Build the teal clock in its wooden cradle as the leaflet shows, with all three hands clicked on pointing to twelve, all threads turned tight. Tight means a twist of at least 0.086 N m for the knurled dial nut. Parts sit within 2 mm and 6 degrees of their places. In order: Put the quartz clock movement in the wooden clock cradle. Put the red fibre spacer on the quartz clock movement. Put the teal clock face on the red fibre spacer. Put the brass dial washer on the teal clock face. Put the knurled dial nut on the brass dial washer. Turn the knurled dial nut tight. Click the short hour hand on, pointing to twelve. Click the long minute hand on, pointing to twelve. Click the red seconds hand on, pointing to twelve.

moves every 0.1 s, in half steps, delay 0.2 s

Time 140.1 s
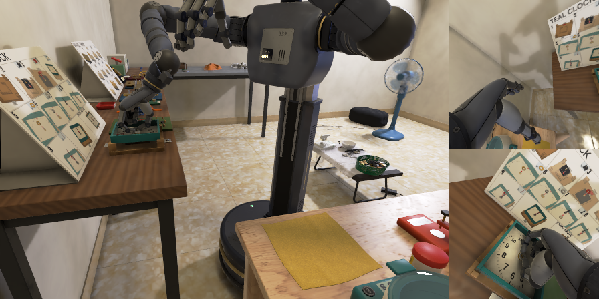C523 R434569437500600500406500466002t511534608i524558609m507545569r490541563l478541556e434487516 L489504385500600500569500572096t515512623i521394624m504394625r487393622l472396602e572499386

Rt506508495i498493496
Rt505508496
Rt502500499i499502500
Rt501498499i499505500
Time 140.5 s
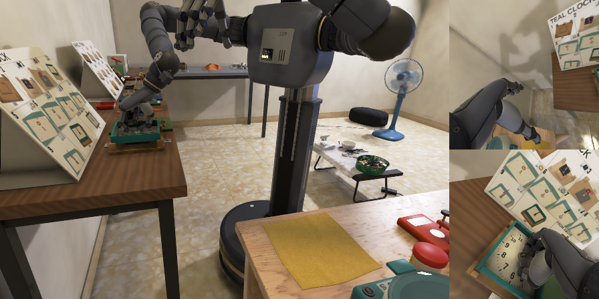C523 R434569437500600500406500466004t517533607i518559609m507545569r490541563l478541556e434487516 L489504385500600500569500572096t515512623i521394624m504394625r487393622l472396602e572499386

hold
Rt497498500i503503500
Rt492500500i507500500
Rt489501500i510497500
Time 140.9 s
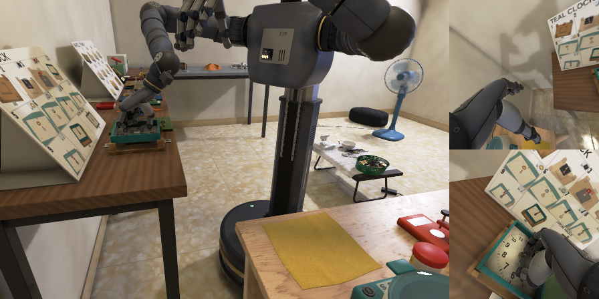C523 R434569437500600500406500466007t518531606i518563609m507545569r490541563l478541556e434487516 L489504385500600500569500572096t515512623i521394624m504394625r487393622l472396602e572499386

Rt490502500i508496500
Rt496504500i503494499
R500500500t503507499i498492498
Rt507510498i495491497
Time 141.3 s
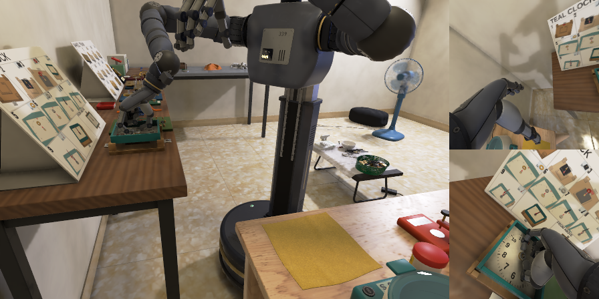C523 R434569437500600500406500466006t507532606i528561609m507545569r490541563l478541556e434487516 L489504385500600500569500572096t515512623i521394624m504394625r487393622l472396602e572499386

Rt507507498
Ri496494497
Rt507505497i496494496
Rt507505497i495494496
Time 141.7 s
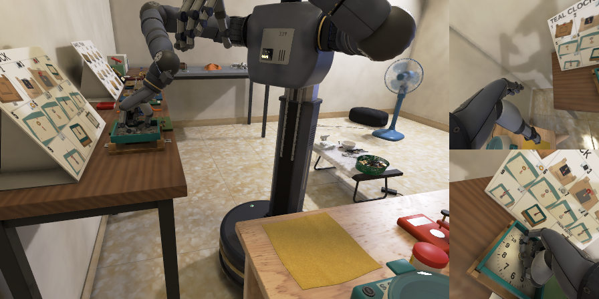C523 R434569437500600500406500466000t508536607i527556609m507545569r490541563l478541556e434487516 L489504385500600500569500572096t515512623i521394624m504394625r487393622l472396602e572499386

Rt508506497i495494496
Rt507507496i495494496
Rt506507496
Rt506508496i498493496
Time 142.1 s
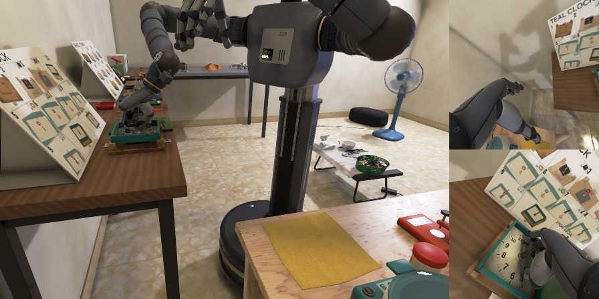C523 R434569437500600500406500466002t512534607i523558609m507545569r490541563l478541556e434487516 L489504385500600500569500572096t515512623i521394624m504394625r487393622l472396602e572499386

hold
Rt503500499i499501499
Rt502499499i499504500
Rt502498499i499505500
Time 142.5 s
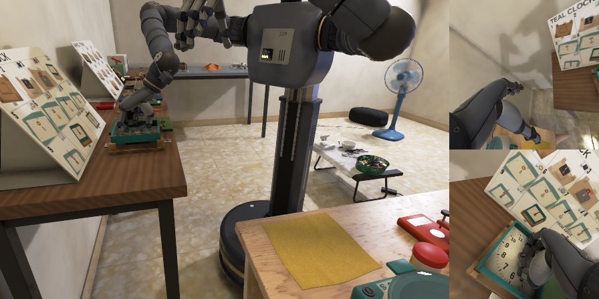C523 R434569437500600500406500466004t517533607i519559609m507545569r490541563l478541556e434487516 L489504385500600500569500572096t515512623i521394624m504394625r487393622l472396602e572499386

Rt499498499i500504500
Rt494499500i505501500
Rt490501500i509498500
Rt489502501i510496500
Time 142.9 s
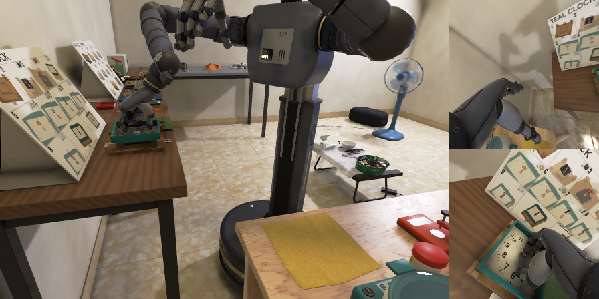C523 R434569437500600500406500466008t517531606i518564609m507545569r490541563l478541556e434487516 L489504385500600500569500572096t515512623i521394624m504394625r487393622l472396602e572499386

Rt494503500i506495499
Rt500506499i500493498
Rt505509498i495491497
Rt506509498i494491497
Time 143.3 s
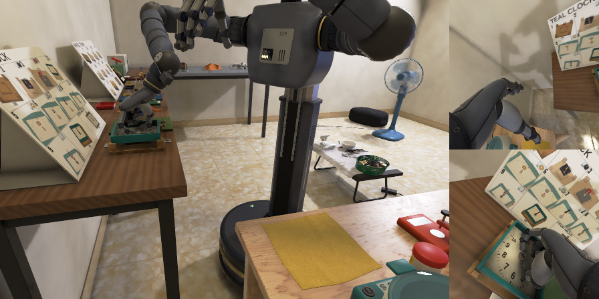C523 R434569437500600500406500466005t506533607i529560609m507545569r490541563l478541556e434487516 L489504385500600500569500572096t515512623i521394624m504394625r487393622l472396602e572499386

Rt506506498i495494497
Rt507505498
Rt507505497i496494496
Rt507506496
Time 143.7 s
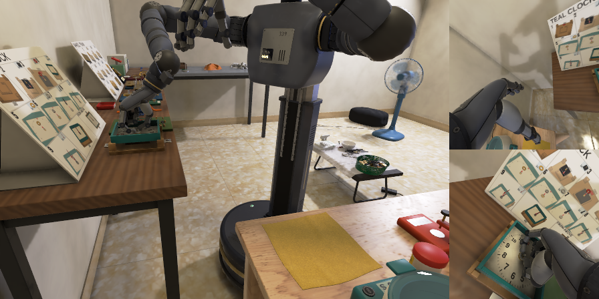C523 R434569437500600500406500466000t508536607i526557609m507545569r490541563l478541556e434487516 L489504385500600500569500572096t515512623i521394624m504394625r487393622l472396602e572499386

Rt507507496i496494496
Rt507507496
Rt507508496i497493496
hold
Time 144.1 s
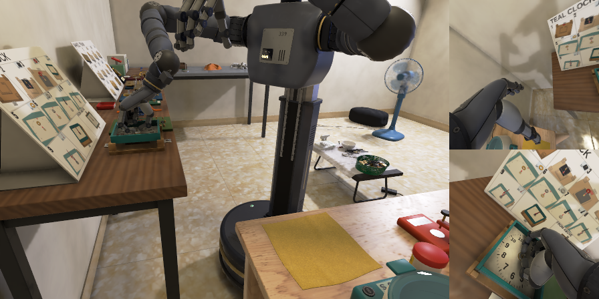C523 R434569437500600500406500466003t513534607i523558609m507545569r490541563l478541556e434487516 L489504385500600500569500572096t515512623i521394624m504394625r487393622l472396602e572499386

hold
Rt502500499i499502500
Rt501498499i499505500
hold
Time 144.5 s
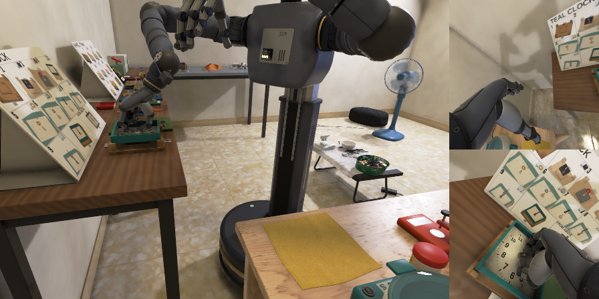C523 R434569437500600500406500467004t518533607i518559609m507545569r490541563l478541556e434487516 L489504385500600500569500572096t515512623i521394624m504394625r487393622l472396602e572499386

Rt496498500i503503500
Rt491500500i508499500
Rt489502500i511497500
Rt492503500i508495500
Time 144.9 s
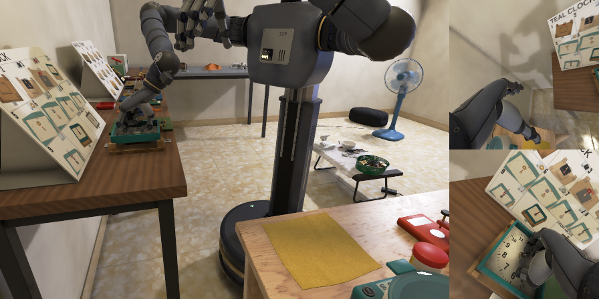C523 R434569437500600500406500466008t516531607i520563609m507545569r490541563l478541556e434487516 L489504385500600500569500572096t515512623i521394624m504394625r487393622l472396602e572499386

R500500500t498505500i502494499
Rt503507498i496492497
Rt506509497i494491496
Rt506506498
